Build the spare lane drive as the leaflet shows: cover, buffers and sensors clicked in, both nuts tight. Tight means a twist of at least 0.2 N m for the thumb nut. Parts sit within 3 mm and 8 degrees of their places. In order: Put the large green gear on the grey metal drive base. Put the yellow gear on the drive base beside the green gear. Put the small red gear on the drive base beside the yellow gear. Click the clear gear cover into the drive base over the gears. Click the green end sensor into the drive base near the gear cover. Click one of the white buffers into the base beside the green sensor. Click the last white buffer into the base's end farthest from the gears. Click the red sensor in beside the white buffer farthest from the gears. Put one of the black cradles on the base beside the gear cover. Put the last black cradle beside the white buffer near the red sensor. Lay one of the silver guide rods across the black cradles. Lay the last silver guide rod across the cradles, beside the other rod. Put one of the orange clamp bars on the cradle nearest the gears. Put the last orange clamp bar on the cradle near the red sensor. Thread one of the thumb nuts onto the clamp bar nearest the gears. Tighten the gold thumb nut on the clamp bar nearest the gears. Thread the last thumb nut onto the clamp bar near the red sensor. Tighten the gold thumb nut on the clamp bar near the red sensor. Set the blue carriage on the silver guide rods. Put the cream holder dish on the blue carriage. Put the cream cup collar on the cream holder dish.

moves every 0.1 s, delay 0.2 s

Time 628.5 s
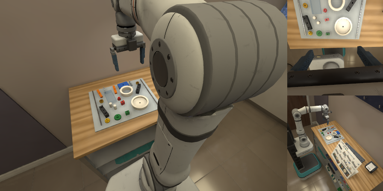C545 R485569366500600500587500550110e516515278 E470545

hold
R500498500
R500494500e500494500
R500488500e500487500
R500482500e500481500
R500477500e500479500
R500473500e500478500
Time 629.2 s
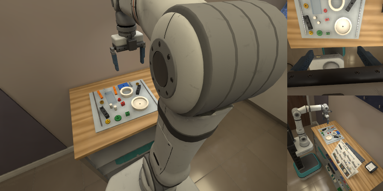C545 R485569366499600500587500550110e516515278 E470545

R500474500e500478500
R500477500e500478500
R500479500e500478500
R500478500e500478500
R500478500e500478500
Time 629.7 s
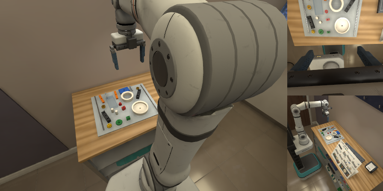C545 R485568366499600500587500550110e516515279 E470545

R500478500e500478500
R500478500e500478500
R500478500e500478500
R500479500e500478500
R500478500e500478500
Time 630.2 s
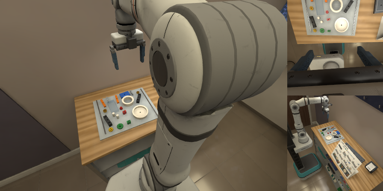C545 R485567366499600500587500550110e516515279 E470545

R500478500e500478500
R500478500e500478500
R500479500e500478500
R500480500e500478499
R500484499e500478499
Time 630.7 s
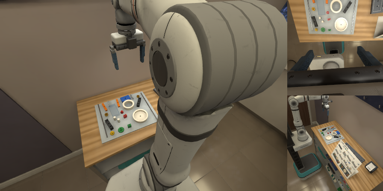C545 R485568366499600500587500550110e516515279 E470545

R500489499e500484499
R500495500
hold
hold
hold
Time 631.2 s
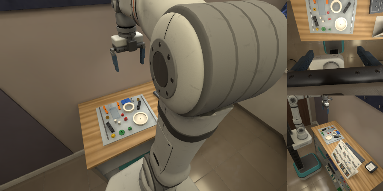C545 R485569366499600500587500550110e516515278 E470545

hold
B497500500
B489500500
B477500500
B467500500
B459500501
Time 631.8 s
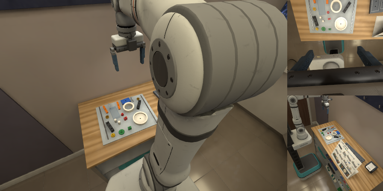C545 R485569366500600500587500550110e517515276 E470545

B455500501
B455500501
B459500501
B466500501
B477500501
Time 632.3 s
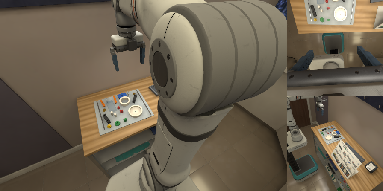C544 R485569366499600500587500550110e517515277 E470545

B489500501
B497500498
B500500492
B500500483
B500500471
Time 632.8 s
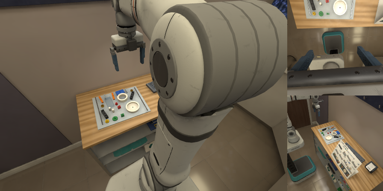C545 R485569366499600500587500550110e516515278 E470545

B500500461
R501500501 B501500452
R501500501 B501500443
B500500434
B500499426
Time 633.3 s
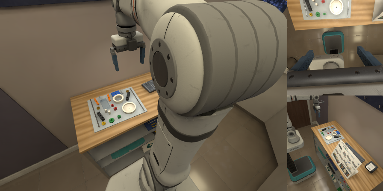C545 R486569366499600500587500550110e516515279 E470545

R501500500 B500499419
B500499410
B499499402
B500498396
B501497391
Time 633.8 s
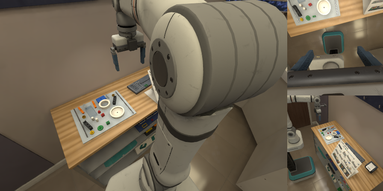C545 R486569366499600500587500550110e516515278 E470545

R501501502500501500500 B500497387
B498499381
R500498495 B501496379
B504493381
B501498385
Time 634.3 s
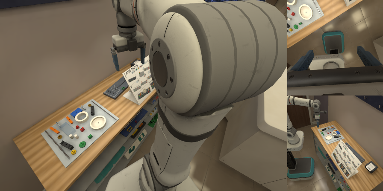C544 R486569366500600501587500549110e518515281 E470545

B498500385
B500494391
B499492391
B496496388
B498494384
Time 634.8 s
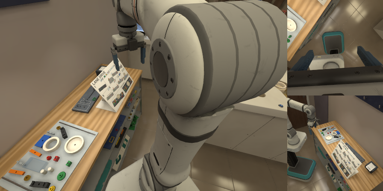C545 R486569366499600500587500549110e516515278 E470545

B503487398
R504504513 B501489404
B498495414
B499491414
R500499500 B500486424
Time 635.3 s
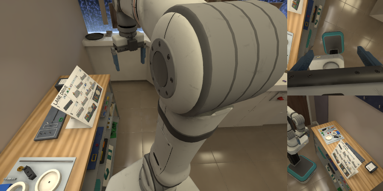C545 R486570366499600499587501549110e515515276 E470545

B496490427
B495491427
B498486436
B497485444
R501502506499499500500 B496488450
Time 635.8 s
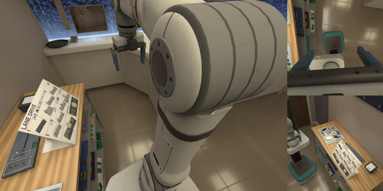C544 R486568367499600501587500549110e517515282 E470545

B497487454
B497485463
B496485469
R500501500 B497486474
hold
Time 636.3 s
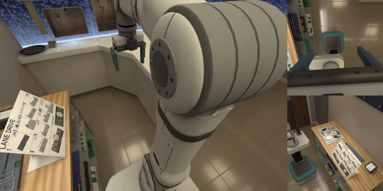C545 R486569366499600500587501550110e516515277 E470545

B504484489
R499501503 B513484492
B524485501
B533487513
B540488517
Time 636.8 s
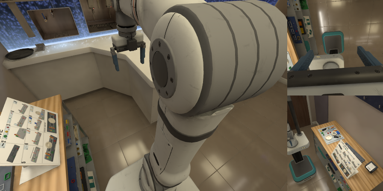C544 R485569366499600500587500550110e515515280 E470545

B544489518
B546490518
B547490518
B544491518
B539491518
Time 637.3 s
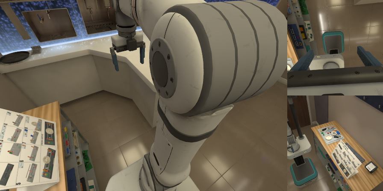C545 R485569366499600500587500550110e515515281 E470545

B532492518
B524492519
B514492519
B505492520
B502492521
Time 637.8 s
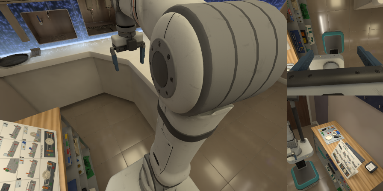C545 R485569366500600500587500550110e516515279 E470545

B503493523
B504493530
B505493539
B507493549
B509494560
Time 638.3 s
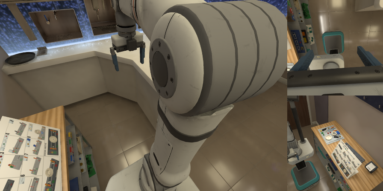C545 R485569366500600500587500550110e516515278 E470545

B510494570
R499500500 B512494580
B513495591
R498500500 B514496602
B515496610
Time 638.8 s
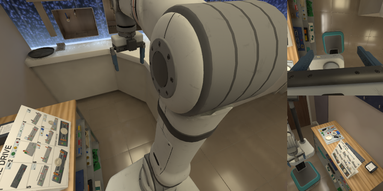C545 R485569366499600500587500550110e515515279 E470545

B516498617
R501500499 B517500622
R497501500500499500500 B517500628
B517500630
B521504631
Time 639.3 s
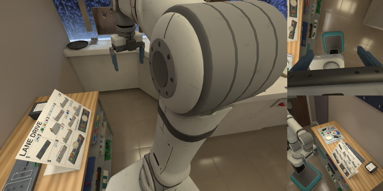C545 R485569366500600500586500550110e517515279 E470545

B523506630
B518500623
B517501625
B520508614
B519509610
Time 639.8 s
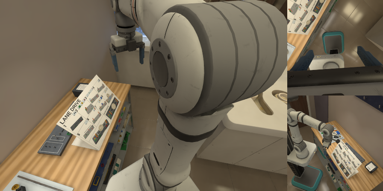C545 R485569366499600500586501551110e514515279 E470545

B517503602
B519506604
B523513588
B520508574
B516502567
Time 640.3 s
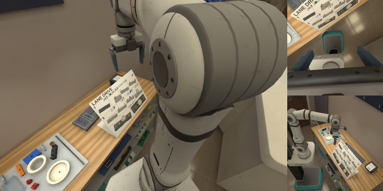C544 R484569366498600501586501551110e511515280 E470545

R517496497 B515506568
B514511556
B510507552
R507499501500501500500 B508506553
R509497498 B508510545
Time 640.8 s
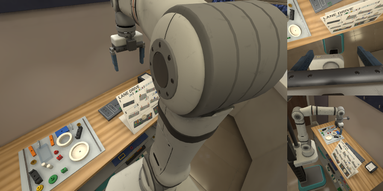C545 R486570366500600500586500551110e520515279 E470545

B505511540
B503509536
B502511531
B502512520
B500512514
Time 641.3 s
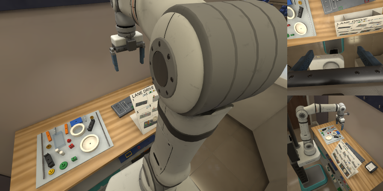C545 R485569366500600500587500550110e515515279 E470545

R502500500
R505499499
hold
hold
hold
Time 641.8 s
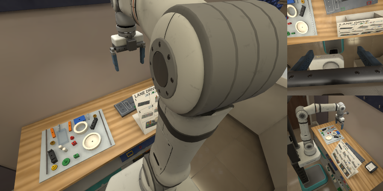C544 R485569366500600500587500550110e516515279 E470545

hold
hold
hold
hold
hold
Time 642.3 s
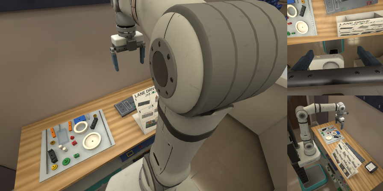C545 R485569366500600500587500550110e516515279 E470545

B500500500 E502501
E518506
E546514
E572522
E581525
E566521
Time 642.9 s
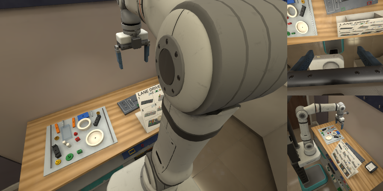C546 R499569367500600500591500541110e521515277 E476547

hold
hold
hold
hold
hold
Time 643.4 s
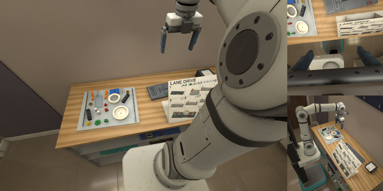C551 R535567364500600500599500516110e533513271 E491552

hold
hold
R491507498500500500460
R480516496500500500460
R468526494500500500460
R459533492500500500460
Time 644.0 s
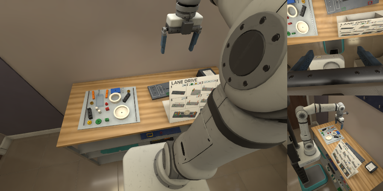C551 R532570363500600500599500515103e533513270 E491552

R454538491500500500460
R452539491500500500460
R452539491500500501460
R452540491500500501464
R452540491
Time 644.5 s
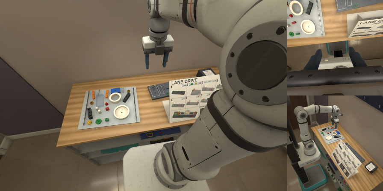C551 R509589359501600500599499515058e533513271 E491552

R452540491
R452540491
R452540491
R451540491
R451540491500501501500
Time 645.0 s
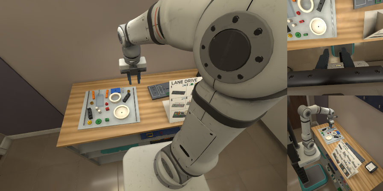C551 R484610354501600500599499515031e527514281 E491552

R451540491
R452540490
R452540491
R451540491
R451540491
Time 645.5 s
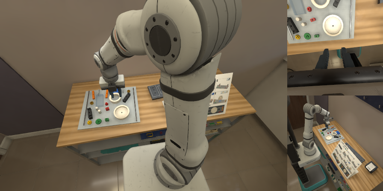C551 R459631349501600500599499514031e510518294 E491552

R452540491
R452539492
R453538492
R459534493
R466528494
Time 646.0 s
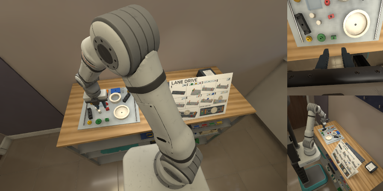C551 R434651344501600500599499514031e488529303 E491552

R475521496
R482515497
R491508499
R497502499
hold
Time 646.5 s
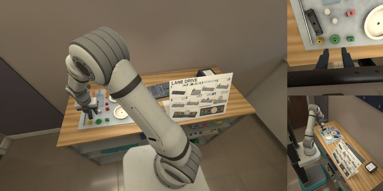C551 R422661342500600500599500514031e477537306 E491552

hold
R500511500
R501523500
R502532500
R502534500
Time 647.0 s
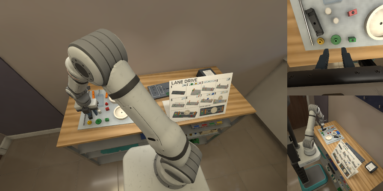C551 R422666342500600500599500514031e475540307 E491552

R501535499
R501533499500501501500
R500526500
R500517500
R500508500
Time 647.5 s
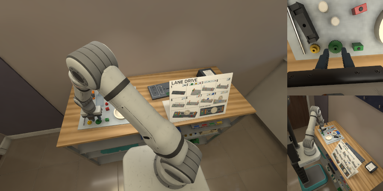C551 R423683341499600500599501513031e468549312 E491552

hold
R501500500
R501500500500500500476
R500500500
hold
